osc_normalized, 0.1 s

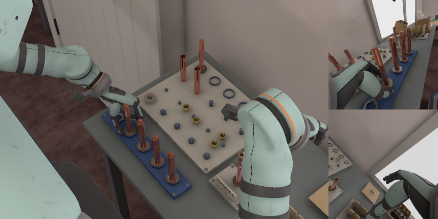R 449 -130 269, 0 0 -100, 100 0 0, 81, tips 13 -10 103, 18 89 104, 3 90 105. L 348 258 15, -21 -45 -87, -86 50 -5, 15, tips 14 -20 104, 13 -58 105, 5 -37 58. Base. Camera 2 -404 998, 35 52 -78, 80 -61 -4

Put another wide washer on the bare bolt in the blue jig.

[0.000, 0.000, 0.000, 0.000, 0.000, 0.000, -1.00, 0.000, 0.000, 0.000, 0.000, 0.000, 0.000, 0.000, 0.000, 0.000, 0.000, 0.000, 0.000, 0.000, 0.000, 0.000, 0.61, 0.000, 0.000, 0.000, 0.000, 0.000, 0.000, 0.000, 0.000, 0.000, 0.000, 0.000, 0.000]
